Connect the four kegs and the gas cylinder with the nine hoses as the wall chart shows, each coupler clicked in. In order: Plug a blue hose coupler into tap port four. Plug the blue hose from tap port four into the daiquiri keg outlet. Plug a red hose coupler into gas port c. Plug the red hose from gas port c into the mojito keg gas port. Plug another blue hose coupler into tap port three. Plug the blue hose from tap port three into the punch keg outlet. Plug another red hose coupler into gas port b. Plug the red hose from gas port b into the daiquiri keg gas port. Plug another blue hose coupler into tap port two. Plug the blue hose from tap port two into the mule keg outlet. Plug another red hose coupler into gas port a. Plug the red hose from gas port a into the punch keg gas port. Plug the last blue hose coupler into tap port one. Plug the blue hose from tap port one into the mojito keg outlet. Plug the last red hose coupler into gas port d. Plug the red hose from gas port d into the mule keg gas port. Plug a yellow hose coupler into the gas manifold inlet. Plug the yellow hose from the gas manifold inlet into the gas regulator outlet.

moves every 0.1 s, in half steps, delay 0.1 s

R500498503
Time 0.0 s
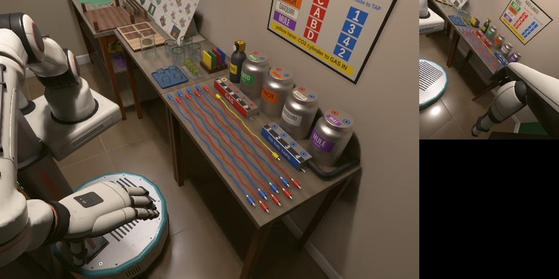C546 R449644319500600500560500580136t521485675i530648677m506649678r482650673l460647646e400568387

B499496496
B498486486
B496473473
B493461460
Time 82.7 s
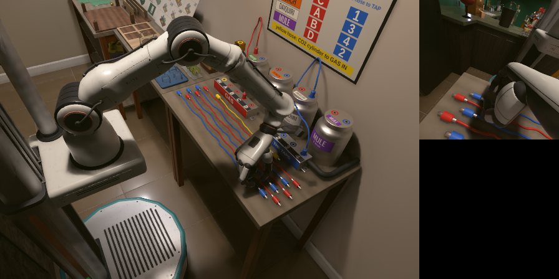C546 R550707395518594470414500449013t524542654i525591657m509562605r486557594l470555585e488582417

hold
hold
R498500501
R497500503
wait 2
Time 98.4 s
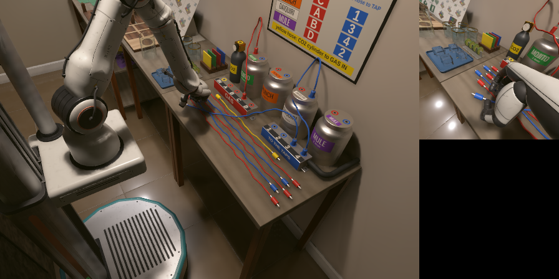C546 R479707514472594519556500583014t524542655i525591657m509562605r486557594l470556585e452556439

hold
hold
hold
hold
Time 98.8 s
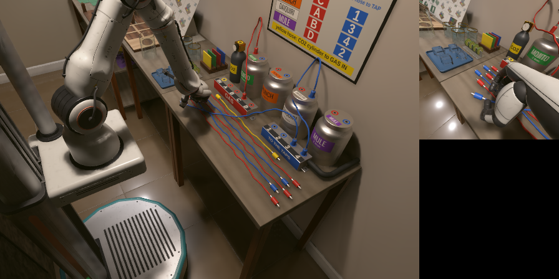C546 R480707513472594520557500582014t524542655i525591657m509562605r486557594l470556585e452556439

R503498497
hold
hold
hold
R487508506500498500500
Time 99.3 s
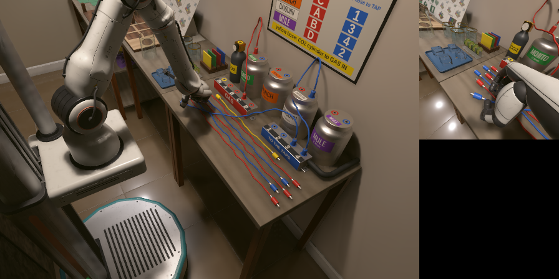C546 R480707513472594520557500582014t524542655i525591657m509562605r486557594l470556585e452556439

R476520514500496500500
R471524515
R476516509500498500500
R479510493500492500500
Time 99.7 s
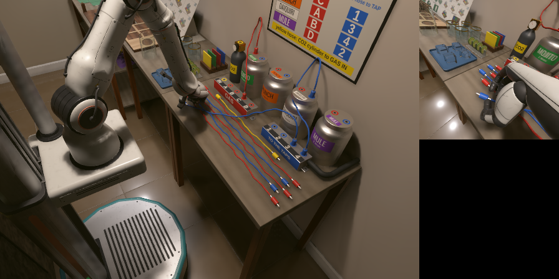C546 R475711516471594519555500584014t524542655i525591657m509562605r486557594l470556585e452558444

R485506481502486499500
R490508478502488499500
R493510482500492500500
R497512490
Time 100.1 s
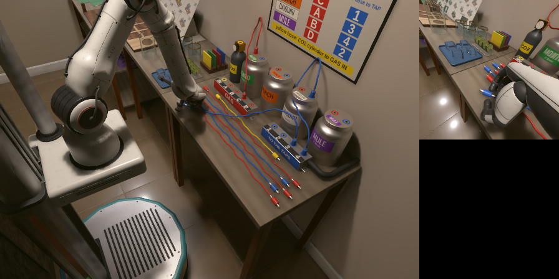C546 R473714513470594516548500588014t524542655i525591657m509562605r486557594l470556585e454559443

R499512496
R499508498
hold
hold
Rt500504500i500495500
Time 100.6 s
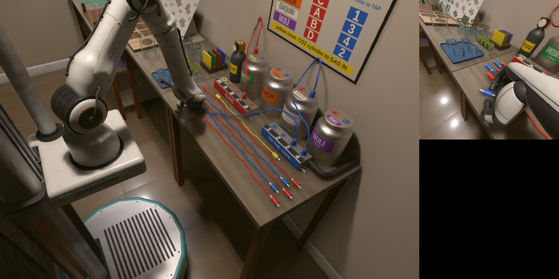C546 R473715513470594516547500588013t524542654i525591656m509562605r486557594l470556585e455560444

R496504498
hold
Rt500502501i500496501
Rt500502501i500496501
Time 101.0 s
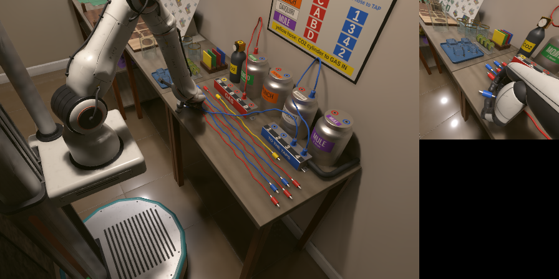C546 R472715513470594516547500588007t524546654i525586656m509562605r486557594l470556585e455560444

R497502500i500496501
R497498500t500503500i501495500
R497492497t500504500i500498500
R497484497t501505498i501495497m500500499r500500498l500500499
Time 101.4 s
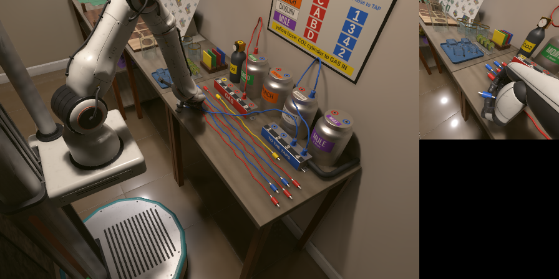C546 R472715513470594516547500588003t524548655i526582657m509562605r486557594l470556585e454560444

R499474498t501510495i502490494m500499495r500500496l501500496
R499466498t501506497i502493496
R499462498t500507498i501492497m500500495r500500496l501501496
R500474497m500500495r500500496l501501496
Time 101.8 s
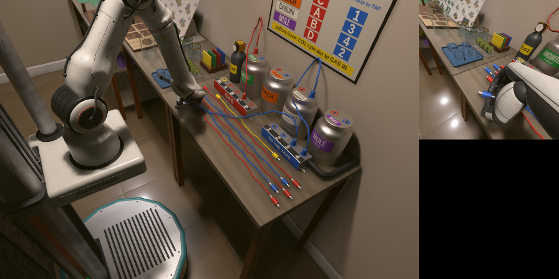C546 R472708513470594516548500588001t525549654i526582656m509561600r486557589l470556581e451556440

Rt501508497i501491496r499500496
Rt501507497i501492496m500500496r499501496l500501497
Rm500500496r500501496l500501497
R500492500m500500496r500501496l500501497
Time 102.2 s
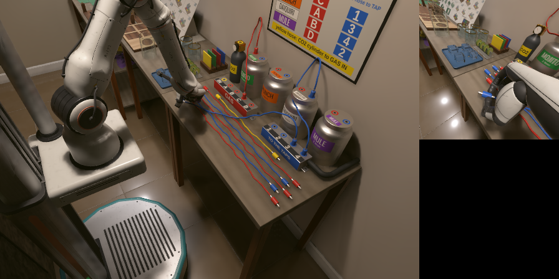C546 R472707513470594516547500588001t524549654i526581657m509562594r486558584l470558576e450555440

R503466497505498496500m500500496r500501496l500501497
R509434495508498491500
R520406484511496478500m500502498r499502498l500501498
R533392474513494469500t501508497i502491496m500502498
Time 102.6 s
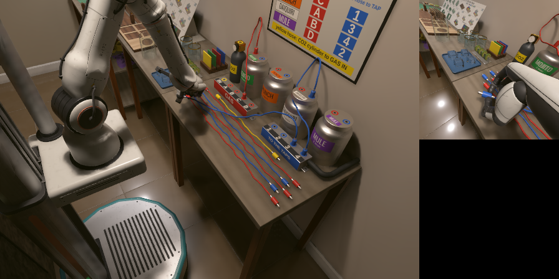C546 R475695512478595521546491589002t524549654i526581657m509562590r486559581l469559573e444548432

R547388462511492463500t501510496i502490495r499502499
R555394456510490458500t501512495i502488494r500502499
R559404452508490455500t502513494i503487493
R565410450502492452500t502515493i503485492
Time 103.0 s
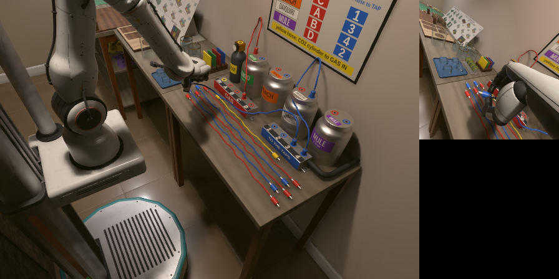C546 R488672504506596528534471590002t524549654i526581656m509564589r486561579l469559572e429539414

R570412449500492449500t502516492i503484491
R568418448497492448500
R573424447493496449500
R576430444490498449500
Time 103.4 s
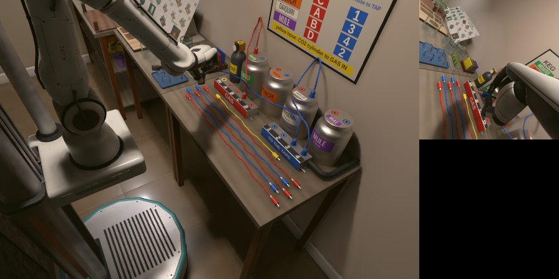C546 R504653492541587528517463591001t525550654i526581656m509564589r486561579l469559572e417536403

R582434442488498450500
R586440438484500451500
R592450436481502454500
R595462436479504458500
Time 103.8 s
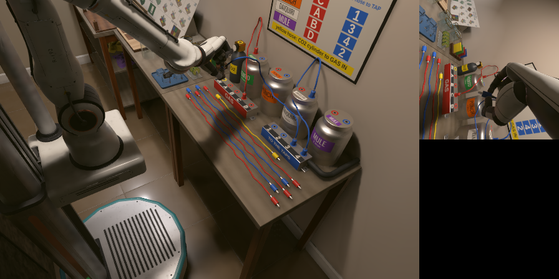C546 R524640479568570521503469595001t525550654i526581656m509564589r486561579l469559572e412536400

R605470442476504460500
R610476458474502464500
R615484490475498466500
R616490523478494469500
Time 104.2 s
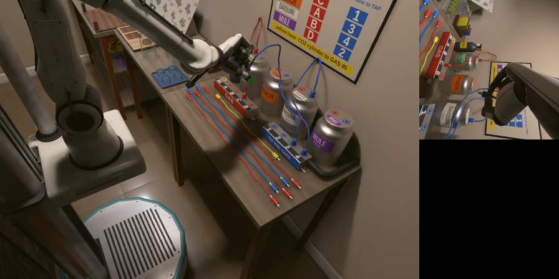C546 R548634471585552510496487599001t525550654i526581656m509564589r486561579l469559572e422536403

R607498550482490474500
R600500571487488477500
R589504585495488484500
R584504594500488487500
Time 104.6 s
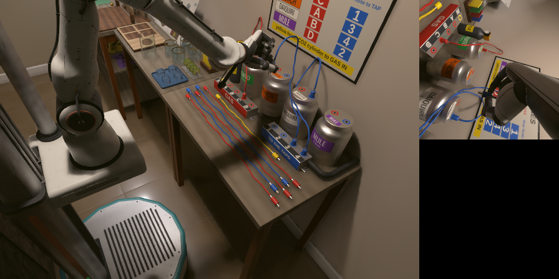C546 R571633485591539512488498599001t525550654i526581656m509564589r486561579l469559572e443542412

R578506597504490489500
R572508596505490491500
R562508584507492492500
R546504563507494492500
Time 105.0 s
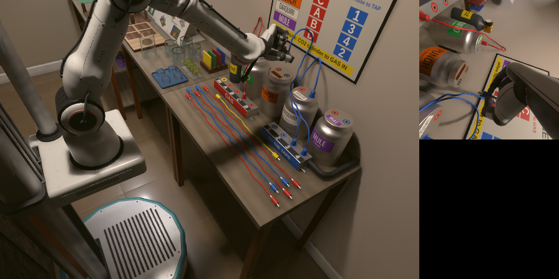C546 R588634505592534518482498598001t525550654i526581656m509564589r486561579l469559572e459552423

R522500534
R506500513
hold
R499500498502498499500t502512495i503487493
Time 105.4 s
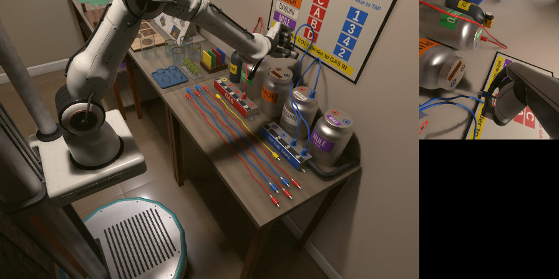C546 R591634509593531520480496598001t525550654i526581656m509564589r486561579l469559572e462555425

R499500498t502507498i502491496m500501499r499501498l500501499
Rt501506498i501493496r499501499
hold
Rl501499500
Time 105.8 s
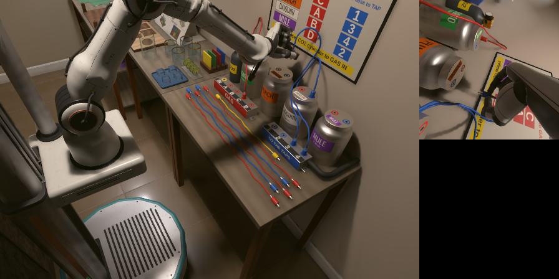C546 R591635509593531520480496598003t525549654i526581656m509565588r485562579l468560571e462556425

hold
R496498498
hold
hold
hold
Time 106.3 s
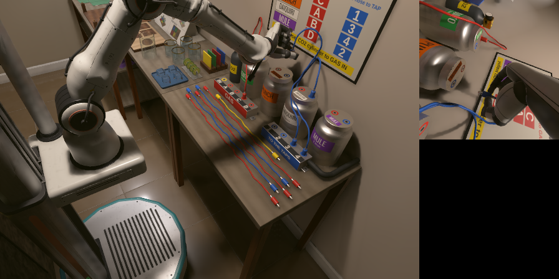C546 R591635509593531520480496598003t525549654i526581656m509565588r485562579l469559571e462555425

R499528496498500501500
R501560494498500504500
R502578493498502504500m500499501l501500501
R502572493498502504500t501506498i501493497
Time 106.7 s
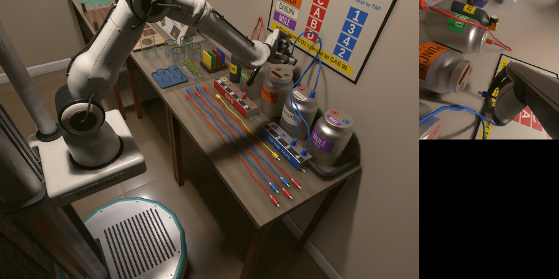C546 R591646509592533520480497598003t525549654i526581656m509564588r485562579l469559572e466559427

R499550496
R497526497
R497512497
R499510498
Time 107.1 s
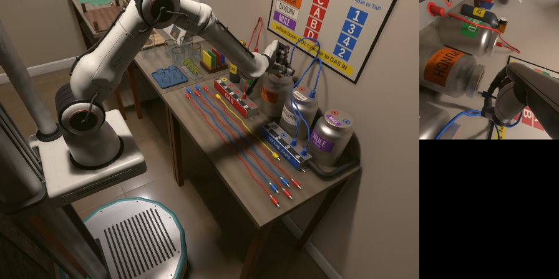C546 R591654508592534519481497598003t525549654i526581657m509564589r485562579l469560572e469562428

R499510498t500505498
R499508498
R499506498t500506497
Rt501508497i502491496
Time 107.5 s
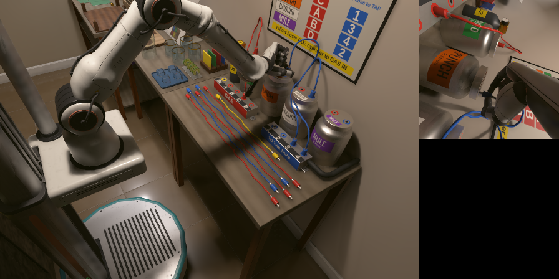C546 R592655508592534519481497598003t525549654i526581657m509564589r485562579l469560572e470563428

Rt501509496i502490495
Rt501510496i502489494
Rt502514494i503486492r500499500
R499504496t502515493i503484491
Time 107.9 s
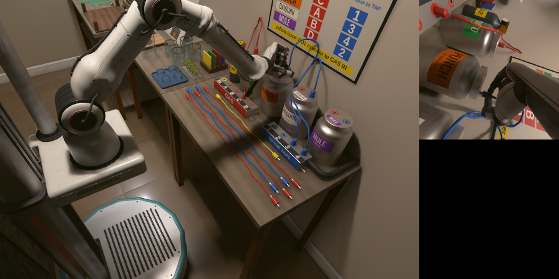C546 R592655508592534519481497598002t525549654i526581656m509564589r485562579l469560572e470563428

R498508494t502516493i503483491
R498512494
R498514494
R501514494
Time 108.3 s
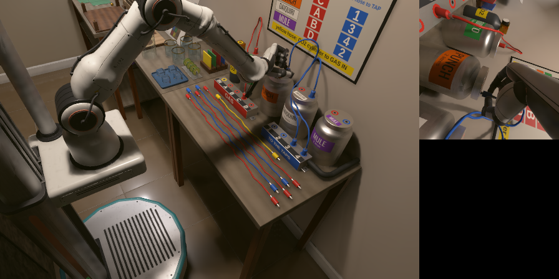C546 R591656508592534519481497598001t524550654i526581656m509564589r485561579l469559572e470564429

R499516493
R499520493
R498524491
R500526490
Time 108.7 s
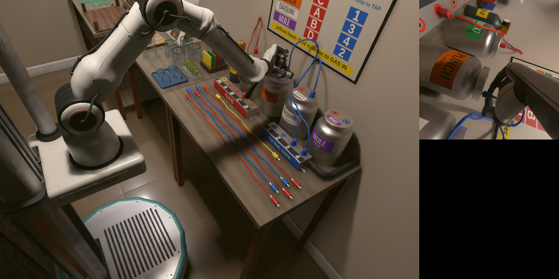C546 R591658508592534519481497598001t524550653i526581656m509564589r485561579l469559572e471565429

R501526492
R498522491
hold
hold
R499510496t503511495i503487494
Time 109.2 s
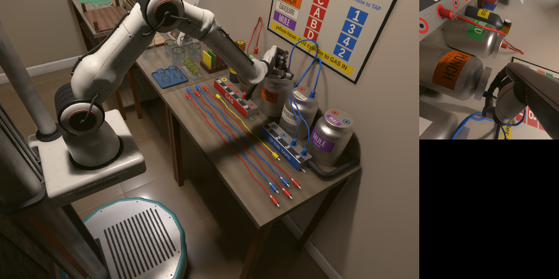C546 R592658508592534520481496598001t523550653i526582656m509564589r485561579l469559572e471565429

R499498498t501504498i501495498
R495496497t500499500i500501500l500500501
R489496496l500500501
R477494493t500499500i500501500l501500500
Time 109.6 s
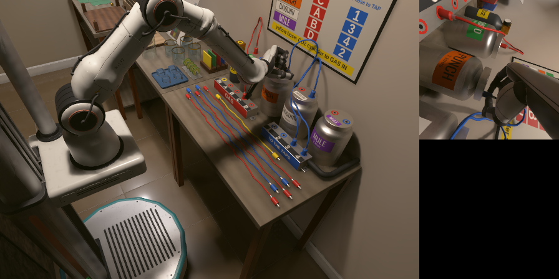C546 R591658508592535519481497598004t523549654i526583657m509564589r485561579l468559573e470564429

R464492488t500498499i500501499l501500500
R453488464t500494500i499507500m500499503r500499502l501499501
R446486439i499507500m500499508l500499502
R441486424t501496501m500497510r500497508l501496505
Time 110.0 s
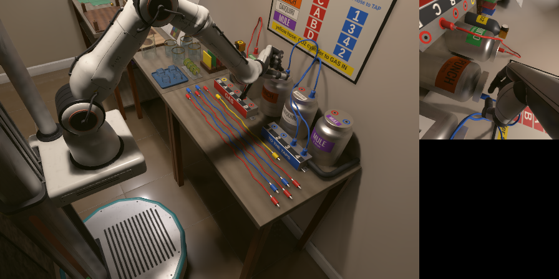C546 R583657503592534519481497598009t523545653i525587656m509563591r485560580l468559573e464557425

R441490424m500499510r500498506l501499506
R441490424t501499501i500501500m500500508l501499504
R441488424r500500503l501500502
R441488427m499500503r500500503l501500502
